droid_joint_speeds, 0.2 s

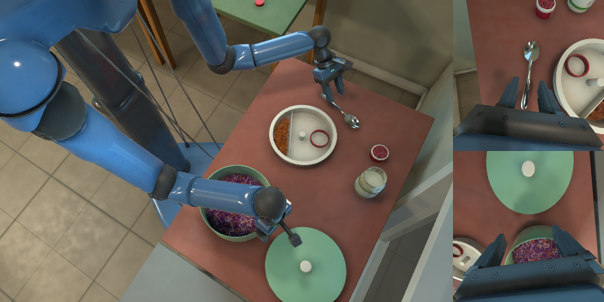R joints -14 15 101 1 -111 -155, 514 -108 147, 7 3 -100, -19 -98 -4, 94. L joints 41 3 95 29 -82 115, 473 416 66, 50 -20 -84, -40 -92 -2, 40. Torso joints 785. Base. Camera 585 -298 1163, -28 28 -92, 85 52 -10

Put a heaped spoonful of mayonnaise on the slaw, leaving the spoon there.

[0.00, -0.01, 0.01, 0.00, 0.00, 0.00, 0.00, 0.05, -0.01, -0.11, 0.13, 0.09, 0.01, 0.57, 0.000, 0.000, 0.000, 0.00]
